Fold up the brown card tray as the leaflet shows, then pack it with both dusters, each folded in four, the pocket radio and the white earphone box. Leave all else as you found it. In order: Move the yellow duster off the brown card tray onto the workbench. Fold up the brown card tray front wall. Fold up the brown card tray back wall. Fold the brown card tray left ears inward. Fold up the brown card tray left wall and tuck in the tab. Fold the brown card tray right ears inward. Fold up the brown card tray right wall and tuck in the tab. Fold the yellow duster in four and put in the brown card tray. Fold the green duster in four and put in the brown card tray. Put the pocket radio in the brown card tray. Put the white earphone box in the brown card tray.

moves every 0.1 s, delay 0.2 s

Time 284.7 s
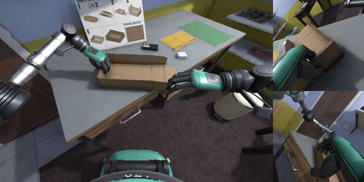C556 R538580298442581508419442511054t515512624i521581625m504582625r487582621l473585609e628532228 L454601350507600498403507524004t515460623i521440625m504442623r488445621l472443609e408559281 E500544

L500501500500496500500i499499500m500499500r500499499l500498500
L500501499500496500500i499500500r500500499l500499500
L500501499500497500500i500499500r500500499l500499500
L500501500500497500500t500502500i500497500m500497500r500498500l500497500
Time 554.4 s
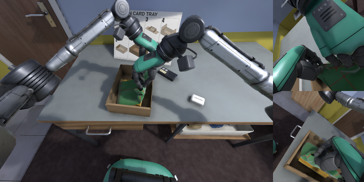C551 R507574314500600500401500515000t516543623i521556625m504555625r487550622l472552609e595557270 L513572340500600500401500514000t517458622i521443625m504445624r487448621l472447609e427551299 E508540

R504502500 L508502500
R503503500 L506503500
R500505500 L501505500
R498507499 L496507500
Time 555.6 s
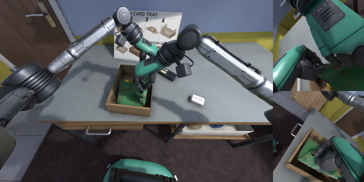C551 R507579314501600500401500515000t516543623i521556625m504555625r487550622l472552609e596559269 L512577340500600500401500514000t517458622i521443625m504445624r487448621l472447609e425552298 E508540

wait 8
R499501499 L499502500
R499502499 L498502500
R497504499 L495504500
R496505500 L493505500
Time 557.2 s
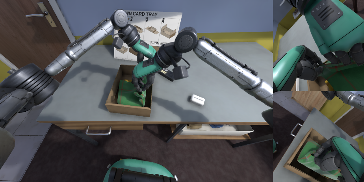C551 R505581314501600500401501514000t516543623i521556625m504555625r487550622l472552609e595560270 L509579341500600500401500514000t517458622i521443625m504445624r487448621l472447609e423554297 E508540

R491505499500502502500 L488507500501502504500
R491505499501502502500 L487507500501503504500
R491505499501502503500 L486506500501503505500
R491506499501502503500 L486506500501502505500
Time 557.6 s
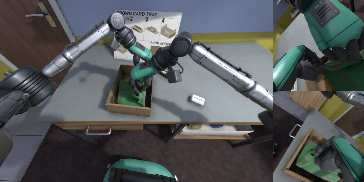C551 R502583314498600500401498517000t516543623i521556625m504555625r487550622l472552609e593562270 L504582341496600501402496517000t517458622i521443625m504445624r487448621l472447609e420554296 E508540

R491505500500502502500 L488506500501502505500
R491505500500503502500 L487507500500502505500
R491506500501503503500 L487507500501502505500
R491506499501502503500 L488507500501502505500
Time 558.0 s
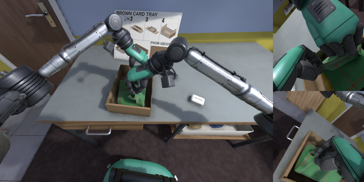C551 R498585314495600501402495520000t516543623i521556625m504555625r487550622l472552609e592563270 L498584341489599502403489520000t517458622i521443625m504445624r487448621l472447609e419553296 E508540

R490506499501502503500 L489508500501502506500
R490506499501502503500e499502500 L489508500501502506500
R490507499501502503500 L489509500502502506500
R491507499500502503500 L489508500502502506500
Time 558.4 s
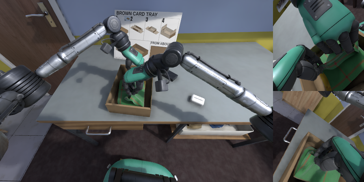C551 R494587314491600503403491523000t516543623i521556625m504555625r487551622l472552609e591566269 L493587341482598504404481522000t517458622i521443625m504445624r487448621l472447609e417553296 E508540

R491507499500502504500 L489509500502502506500
R491507499 L490509500501502506500
R492508499501501502500 L491509499501501504500
R492508500 L492509500501500503500
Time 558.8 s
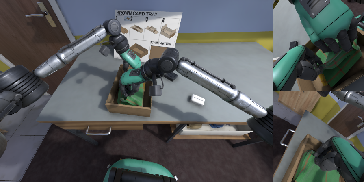C551 R490589314487599504404486525000t516543623i521556625m504555625r487552622l472552609e590568268 L488590341474596507407473525000t517458622i521443625m504445624r487448621l472447609e416552295 E508540

R493508499 L493509500
R493508499 L494509500
R495507500 L494509500
R495506500 L494508500
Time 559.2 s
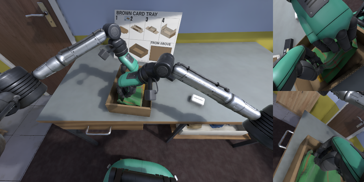C551 R487592314486599504405485526000t516543623i521556625m504555625r487552623l472552609e588569269 L485593341470595508408469525000t517458622i521443625m504445624r487448621l472447609e415553294 E508540

R496505499 L496505500
L498503500
hold
R500501500
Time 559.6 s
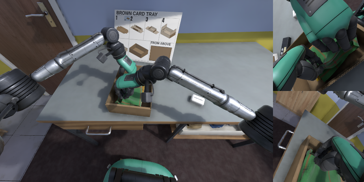C551 R485594314486599504405485526000t516543623i521556625m504555625r487552623l472552609e587570269 L483595341470595508408469525000t517458622i521443625m504445624r487448621l472447609e413554293 E508540

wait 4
L500502500
L499502501
R500502499 L498502501
R499503499 L496502501
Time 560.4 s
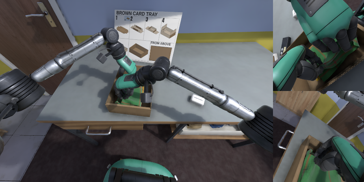C551 R485594314486599504405485526000t516543623i521556625m504555625r487552623l472552609e587570269 L483596341470595508408469525000t517458622i521443625m504445624r487448621l472447609e413554293 E508540

R499503499t501510496i500491497m500497499r501500499l500502500 Lt500490497i499508497m501502500r500499500l500499500
Rt500501500i500497499m500499500r501503499l500505501 Lt499499500i500504499m500500501r500497500l500496500
Rt499495501i500500499m500501500r500504499l499506500 L499501500t498505502i500501500m500499501r500495500l500495500
Rt499495501i499501500m500501500r500504499l500505500 Lt498506502i500501500l500495500
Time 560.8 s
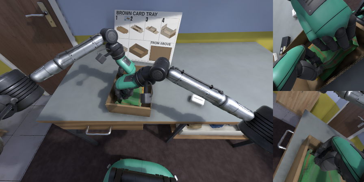C551 R484595314486599504405485526000t516542623i521556626m504555625r487553623l472553609e586570269 L482596341470595508408469525000t517457623i521443626m504445625r487448621l472446609e413554293 E508540

Rt499495501m500501500 Lt498506501m500499500
Lt499503501
Rt500499500 Lt500501500
Lt500499500
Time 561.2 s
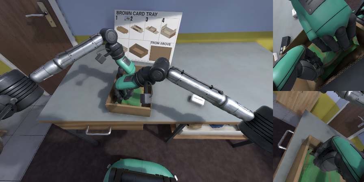C551 R484595314486599504405485526004t515537624i521557626m504556625r487557621l472559609e586570269 L481596341470595508408469525005t515464624i521444626m504444625r487443621l472441609e413554293 E508540

Rt500501500
Rt500498500i500502500m500502500r500502500l500503500 Lt500501500i500497500m500498500r500497500l500498500
L499501500t500502500
Rm500502500
hold
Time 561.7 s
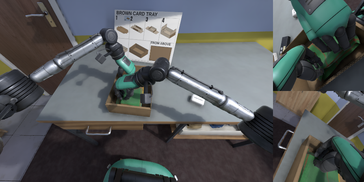C551 R484595314486599504405485526007t515535624i521558626m504558625r488559621l472561609e586570269 L481596341470595508408469525008t515464625i521442626m504442625r487441621l472439609e413554293 E508540

Rt500497500i500503500m500503500r500503500l500502500 Lt500503500i500498500m500497500r500498500l500497500
Rt500498500
Ll500498500
Li500499500
R500500500t500497500i500502500m500502500r500502500l500503500 L500500500t501502500i500497500m500498500r500497500l500498500e498495501
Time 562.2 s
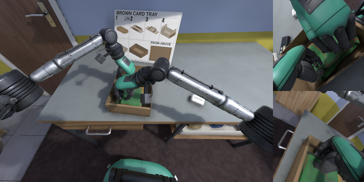C551 R484595314486599504405485526013t515533624i521561626m504561625r487562621l472563609e586570269 L481596341470595508408469525014t514468625i521439626m504439625r487439621l472436609e413554293 E508540

R500499500 L500499500
R501497500t500495500i500504500m500504500r500504500l500504500 L500497500t500504500i500496500m500496500r500496500l500496500
R501496500 L500497499t500503500i500497500
R501496499t501496500i500505500m500505500r500505500l500504500 L501496499t500504500i500496500m500496500r500496500l500496500
R501496499 L501496500500500499500t500503500m500497500l500497500
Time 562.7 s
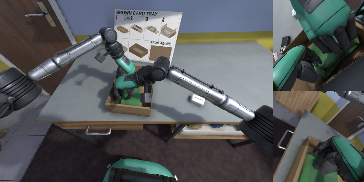C552 R485594314486599504405485526020t514529624i521564626m504564625r487565621l472567609e587570269 L481595341470595508408469525020t515470625i521436626m504436625r487435621l472433609e412552293 E508540

R501494500t500497500i500503500m500503500r500503500l500504500 L501493500499500498500t500503500i500497500m500497500r500497500l500497500
R502491500499499498500m500502500 L501490501499499495500
R502487500499498496500t500497500i500502500m500502500r500502500l500502500 L501486501498498493500t500502500i500498500m500498500r500498500l500498500
R503485500499497495500 L500485501498497491500l500499500
